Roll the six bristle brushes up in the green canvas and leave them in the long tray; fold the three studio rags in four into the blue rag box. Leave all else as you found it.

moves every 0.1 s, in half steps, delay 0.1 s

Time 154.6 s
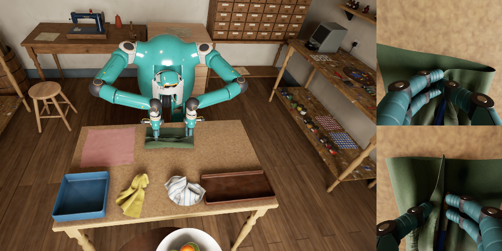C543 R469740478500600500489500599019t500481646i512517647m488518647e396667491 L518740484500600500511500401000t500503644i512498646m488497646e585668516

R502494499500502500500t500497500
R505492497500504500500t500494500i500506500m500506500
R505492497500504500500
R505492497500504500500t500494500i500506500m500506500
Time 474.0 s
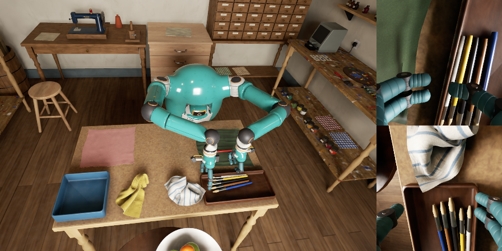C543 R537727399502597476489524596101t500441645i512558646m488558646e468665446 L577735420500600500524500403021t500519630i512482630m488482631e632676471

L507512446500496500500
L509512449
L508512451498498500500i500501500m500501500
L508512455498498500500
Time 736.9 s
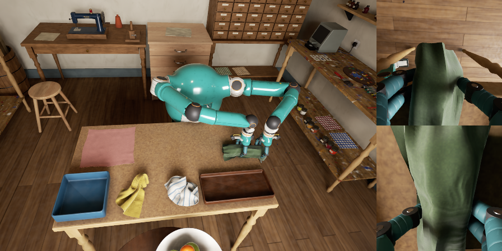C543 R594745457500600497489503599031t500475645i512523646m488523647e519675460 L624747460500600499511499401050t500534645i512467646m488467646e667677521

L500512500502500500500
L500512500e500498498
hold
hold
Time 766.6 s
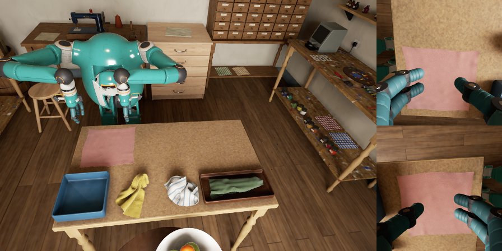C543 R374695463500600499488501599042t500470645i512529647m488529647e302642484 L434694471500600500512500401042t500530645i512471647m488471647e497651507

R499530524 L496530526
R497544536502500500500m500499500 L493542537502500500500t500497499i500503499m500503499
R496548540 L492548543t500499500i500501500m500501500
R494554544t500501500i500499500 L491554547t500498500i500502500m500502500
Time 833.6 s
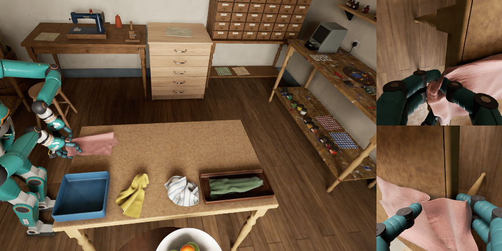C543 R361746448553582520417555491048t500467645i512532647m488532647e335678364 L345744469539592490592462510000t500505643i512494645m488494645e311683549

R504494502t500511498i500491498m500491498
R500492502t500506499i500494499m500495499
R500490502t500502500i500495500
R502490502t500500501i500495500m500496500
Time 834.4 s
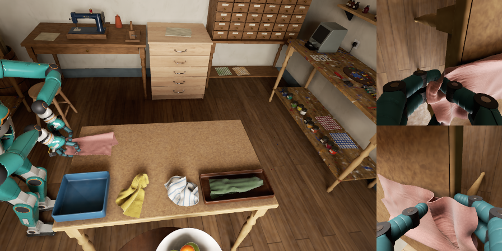C543 R361744448552583520417555491035t500475645i512528647m488526646e336676364 L345744469539592490592462510000t500505643i512494645m488494645e311683549

R498494502t500505499i500495499m500497499 L502500500
R498494500m500496499 L502498500
R498496500500500502500t500507499i500495499m500495499 L504494499500500498500
R498494500t500504499i500496499 L504494499501500496500
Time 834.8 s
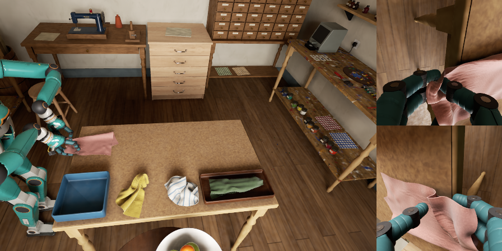C543 R361742449552583520417555491031t500477645i512526646m488525646e336676364 L345744469538592490592462510000t500505643i512494645m488494645e311683549

R496494501t500503499i500496499m500496499 L504496499
R496494501t500504499i500496499m500496499 L502496500500500498500
R498494502500500502500t500500502i500497501m500497501 L504494499
R498494502t500500502m500498501 L504496499500500498500
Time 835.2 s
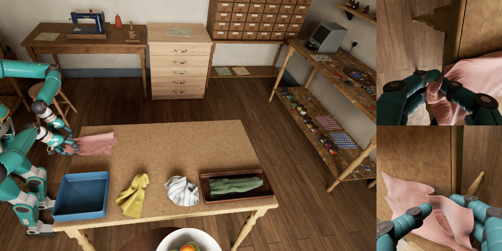C543 R360741449552583520416554491022t500482643i512522645m488520645e336675364 L346743469540591491591461510000t500505643i512494645m488494645e312682549

R496498499498500504500t500501502i500498501m500498501 L504496501500500498500
R494500499t500503500i500496500m500496500e504490502 L502496500500500498500
R496500499499500504500t500503500i500495500m500496500 L504496501
R496500499t500504500m500496500 L504498501500500498500
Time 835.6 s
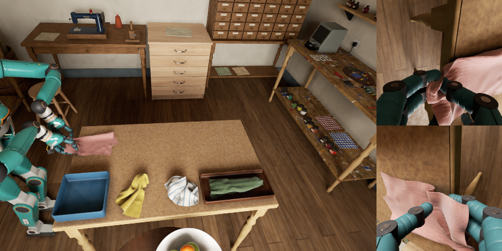C543 R359740449550585519415552490017t500484645i512518646m488517646e337673365 L347742469542590491591459510000t500505643i512494645m488494645e312682548

R496502499499500504500i500496500m500496500 L504496501
R494500501499500504500t500504500i500495500m500496500 L502496500500500498500
R496500501499500504500m500495500 L502496500501500496500
R496500499499500504500t500505500i500495500m500495500 L502498502
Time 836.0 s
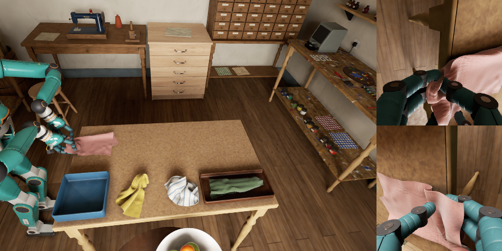C543 R358741449547586519414550490010t500487645i512514646m488513646e337673365 L347741469543590491590458510000t500505643i512494645m488494645e312682548

R496500499499500504500t500505500i500495500m500495500 L502498500
R494500499t500505500i500495500m500495500 L504496501500500498500
R496500499500500502500t500505500i500495500m500495500
Rt500505500i500495500m500495500
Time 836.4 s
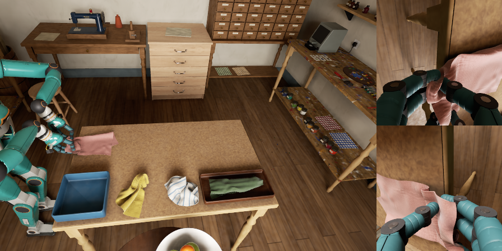C543 R357741449545587519413548490000t500492646i512509647m488508647e337673365 L348741469545589491589456510000t500505643i512494645m488494645e312681548

Rt500506500i500494500m500494500
Rt500504499i500493499m500494499
Rt500505498i500496498m500496498
Rt500514493i500489495m500489495
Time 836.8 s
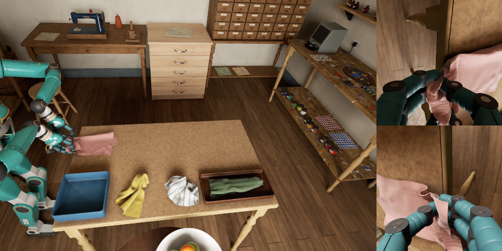C543 R357741449545587519412547490000t500493647i512507648m488506648e337673365 L348740469545589491589456510000t500505643i512494645m488494645e312681548

Rt500522489i500484492m500484492
Rt500526485i500480490m500480490
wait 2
R502492500500498502500 L504492501500500502500
R502482498499498506500 L510482501499500504500
R504476499499500508500 L516476502499500504500
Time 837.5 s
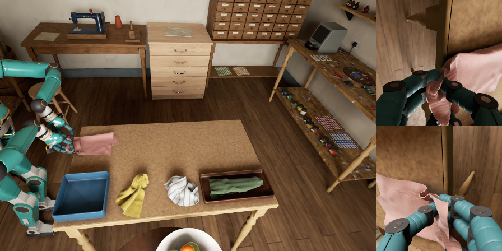C543 R357739449544588519412546490000t500494647i512507648m488505648e337672365 L349739469544589491590457510000t500505643i512494645m488494645e312681548

R506476499499500508500 L520474503499500506500
R506472499499500508500 L522470505499500506500
R506468497499500508500 L522466503499500506500
R508466499499500508500 L522466503
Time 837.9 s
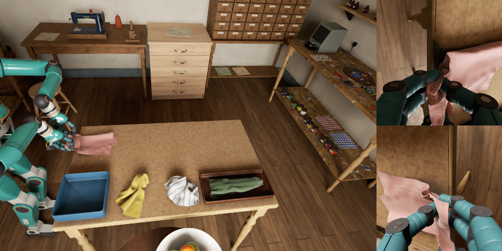C543 R358733448538591518409540489000t500494647i512507648m488505648e337667363 L353732470540591491592461511000t500505643i512494645m488494645e314675549

R510466499499500506500 L522464503499502504500
R514464502499500504500 L524462503
R518460502e504468502 L528462504500500502500
R524458503500500502500 L532458504500500502500e510466497
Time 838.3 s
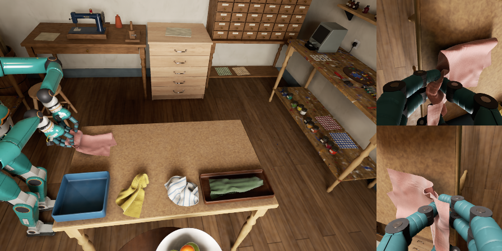C543 R361725449535592518408537489000t500494647i512507648m488505648e338661364 L359724470538592490592463510000t500505643i512494645m488494645e316670548

R530456504499500504500 L531456506499500504500
R534454504 L534452504
R538450505500500502500 L534450504
R538450505 L532452504500500502500
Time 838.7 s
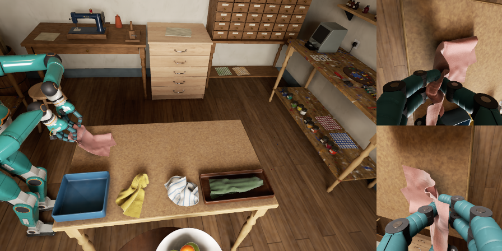C543 R367716449533593518407535489000t500494647i512507648m488505648e339657364 L365716471536593490593465510000t500505643i512494645m488494645e317665548

R536450505 L532452504
R530452504 L528452504
R526452503 L524452503
R520454503 L520452503
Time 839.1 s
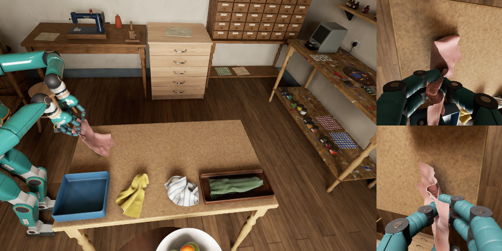C543 R375704450532593518407534489000t500494647i512507648m488505648e339650366 L372704472535593490593466510000t500505643i512494645m488494645e319658545

R518452504 L516452502
R516452502 L514452502
R514448502 L516450502500500498500
R514448502500500498500 L514450502
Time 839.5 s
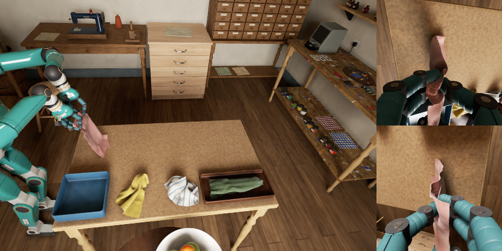C543 R378695450532593518407535489000t500494647i512507648m488505648e339646368 L375695472535593490593466510000t500505643i512494645m488494645e320653544

R514450502 L512450502500500498500
R512452504500500498500 L512452502
R510454501501500496500 L512454502500500498500
R508460501 L510460501
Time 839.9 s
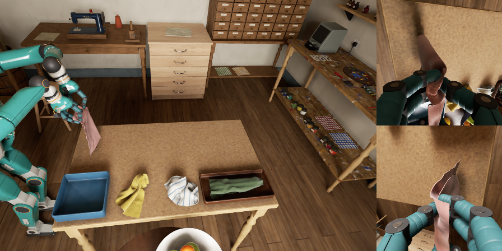C543 R381684451534592518407536489000t500494647i512507648m488505648e339641369 L378684473537593490593464510000t500505643i512494645m488494645e320648542

R508464501 L508462501500500498500
R508470501500500498500 L506470501500500498500
R506476501e496482503 L506478501500500498500
R502488500 L504488501
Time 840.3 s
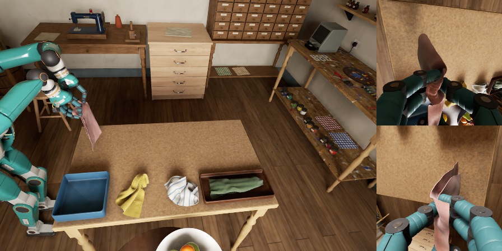C543 R383677451535592518408537489000t500494647i512507648m488505648e339637370 L379677473538592490592463510000t500505643i512494645m488494645e321644541

hold
hold
hold
hold
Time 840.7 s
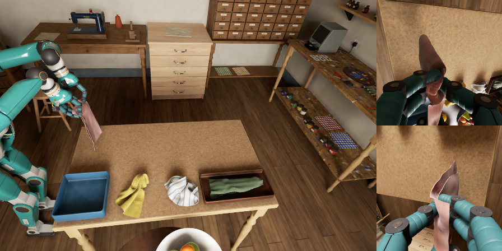C543 R383676451535592518408537489000t500494647i512507648m488505648e338636371 L380676473538592490592463510000t500505643i512494645m488494645e320643540

R500498500
hold
R502498500
hold
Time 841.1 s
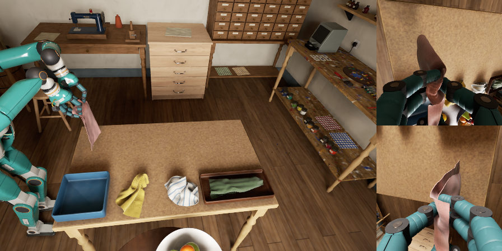C543 R383676451535592518408538489000t500494647i512507648m488505648e338636371 L380676473538592490592463510000t500505643i512494645m488494645e320643540

hold
L500498500
hold
hold
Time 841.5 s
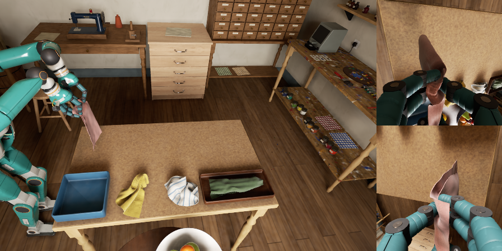C543 R383676451535592518408538489000t500494647i512507648m488505648e338636371 L380675473538592490592463510000t500505643i512494645m488494645e320643540

hold
hold
hold
hold
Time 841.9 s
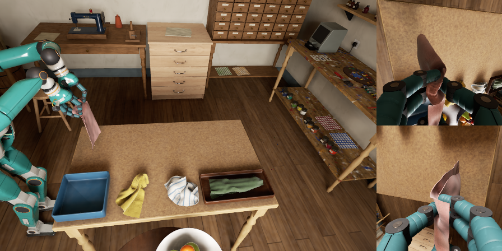C543 R383676451535592518408538489000t500494647i512507648m488505648e338636371 L380675473538592490592463510000t500505643i512494645m488494645e320643540

hold
hold
R514500502500500498500 L516502504500500498500
R532500504 L533502506501500496500
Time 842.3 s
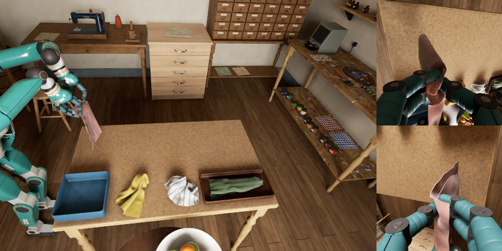C543 R384676451536592518408538489000t500494647i512507648m488505648e338636371 L380675473538592490592463510000t500505643i512494645m488494645e320643540

R546502506501500496500 L548502506501500496500
R554502507501500494500 L554502505499500494500
R558500507501500494500 L559502508501500494500
R561500508501500492500 L563502508501500494500
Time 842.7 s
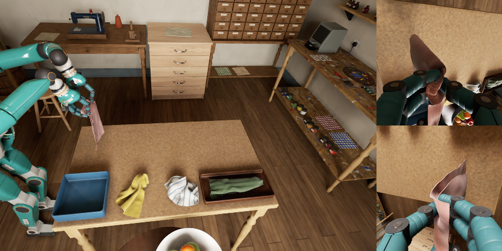C543 R394676452538591518409540489000t500494647i512507648m488505648e339637374 L391676474541590490591459510000t500505643i512494645m488494645e322643538

R561500510503500492500 L561500508501500492500
R559502508503500494500 L559504508501500492500
R552502507501500494500 L554504507501498494500
R546502506501500494500 L548504506501498494500
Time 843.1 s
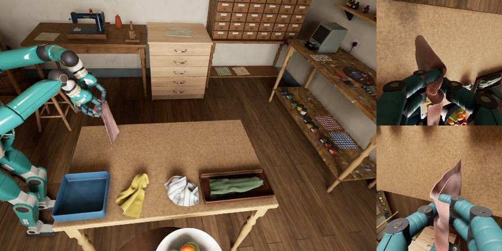C543 R408677454542589519411545490000t500494647i512507648m488505648e341638382 L405676476546589491589455510000t500505643i512494645m488494645e325644530

R534500504 L534502504
R520504503501500496500 L520504503
R508508503 L508508501
R498516500500502500500 L500516500
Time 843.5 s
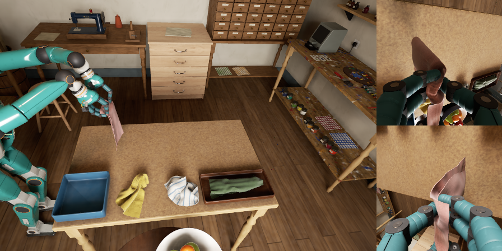C543 R413677454544587519412547490000t500494647i512507648m488505648e341639385 L411677476547588492588454510000t500505643i512494645m488494645e326644527

R492526499500502502500 L492526499500500502500
R488534498499500504500 L488532498
R486538498 L486536498499500504500
R484538498499500504500 L484538498499500504500
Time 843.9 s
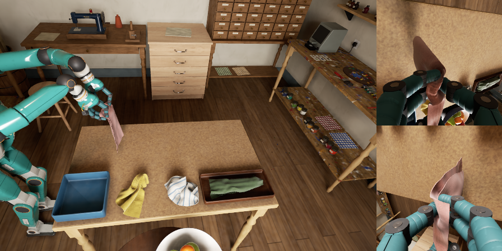C543 R411683454543588519411545490000t500494647i512507648m488505648e341641384 L409683476546588491589455510000t500505643i512494645m488494645e326646528

R480536497499500504500 L480538497499500504500
R476538495499500504500 L476538497499500504500
R469540494499500504500 L468540496499500504500
R462542495499500504500 L462542495499500504500
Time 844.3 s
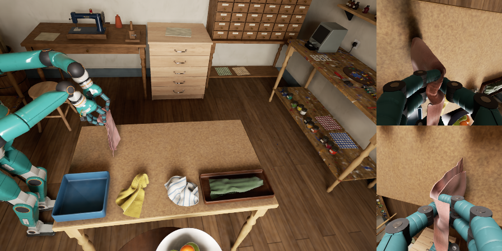C543 R407691453541589518410543490000t500494647i512507648m488505648e341645381 L404691476544590491590457510000t500505643i512494645m488494645e325651531

R458546495499500504500 L458544495499500504500
R456546494499500504500 L456544494499500504500
R452546494499500504500 L454546494499500504500
R451546492499500504500 L452546494
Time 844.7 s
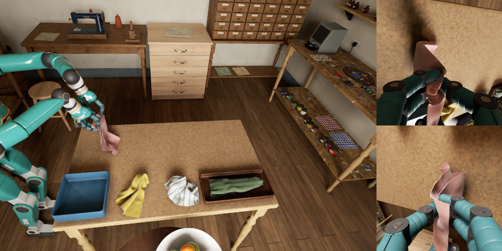C543 R397701453539590518409541490000t500494647i512507648m488505648e341649375 L395701474541591491591460510000t500505643i512494645m488494645e323656537

R453546492499500504500 L452546494499500504500
R454546494 L454544494
R456546494 L454544494
R454546494 L454546496
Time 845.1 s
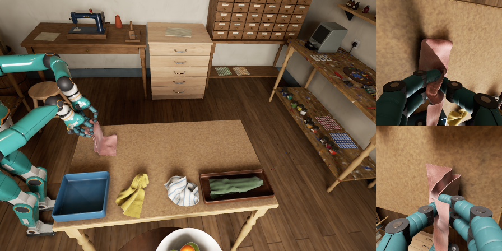C543 R387711451537591518409539490000t500494647i512507648m488505648e340654370 L385711473540591491592461510000t500505643i512494645m488494645e321661541

R452546494 L454546494
R453546492e498516486 L452546494500500500500
R453546492 L452546494
R454546494 L454546494500500498500
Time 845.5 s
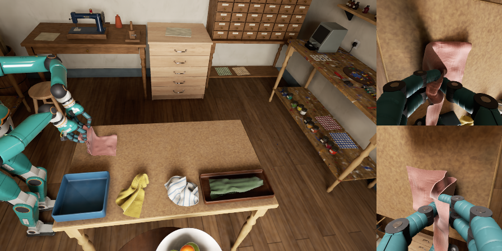C543 R375722450537591518409539490000t500494647i512507648m488505648e339660366 L373722472540591490592461510000t500505643i512494645m488494645e318668546

R454544494500500498500 L456542494
R456542494 L456542494
R460538495 L460538495e491518507
R466534496 L466534496
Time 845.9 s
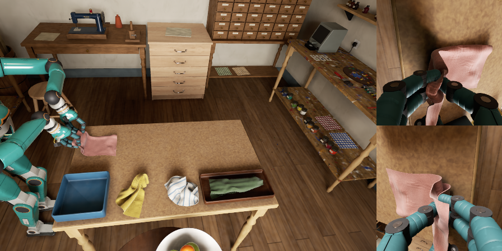C543 R367730449538591519409540490000t500494647i512507648m488505648e338664364 L365730471541591490591460510000t500505643i512494645m488494645e316673547

R470530496500500498500 L470530496500500498500
R472528494 L472528496
R474524497500500498500 L474526497500500498500
R476524497501500496500 L476526497501500496500
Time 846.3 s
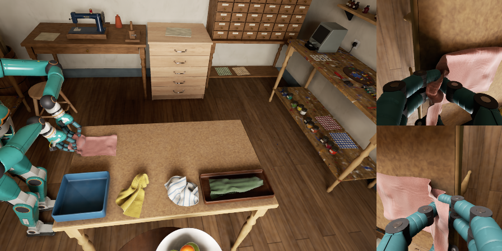C543 R361737448539590519409541490000t500494647i512507648m488505648e337669364 L358736470542590490591459510000t500505643i512494645m488494645e314677548

R478524497499500496500 L476524497
R478522495499500496500 L478520497502500496500
R480518497 L480518497
R482516498502500498500 L484516498501500496500
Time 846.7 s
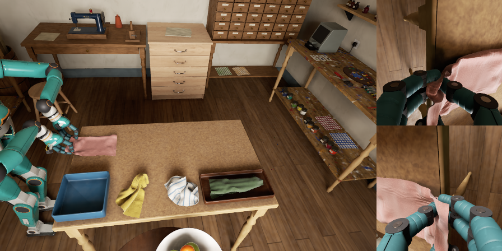C543 R356742448542589518411544490000t500494647i512507648m488505648e336673364 L353741470544589491589456510000t500505643i512494645m488494645e312681548

R486514498500500498500 L486514500
R490510497500500498500 L488512498
R494506499
Re502496502
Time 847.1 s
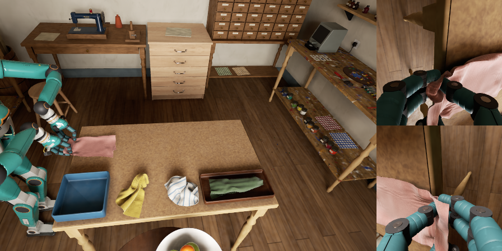C543 R353744447543588519411545490000t500494647i512507648m488505648e336676363 L351744469546588491589455510000t500505643i512494645m488494645e311684548

R500500500
L500500502
hold
hold
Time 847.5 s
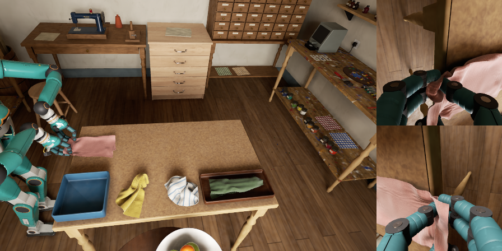C543 R353744447543588519411545490000t500494647i512507648m488505648e336675363 L350744470546588491589455510000t500505643i512494645m488494645e311684548

R502500500501500496500t500524486m500481490
R504502501501500494500t500517490i500486493m500486493
R502504500501500494500t500502496i500498497m500499497
R502502498501500494500t500498499i500500499m500501499
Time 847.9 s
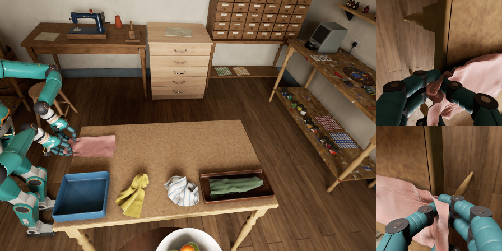C543 R354744448545587519413548490000t500494647i512507648m488505647e336676364 L350744470546588491589455510000t500505643i512494645m488494645e311684549

R502502498501500492500t500491499i500508499m500509499
R504502499501500492500t500494500i500505500m500506500
R504502501501500494500t500490500i500510500m500511500
R504502502501500494500t500496500i500504500m500505500
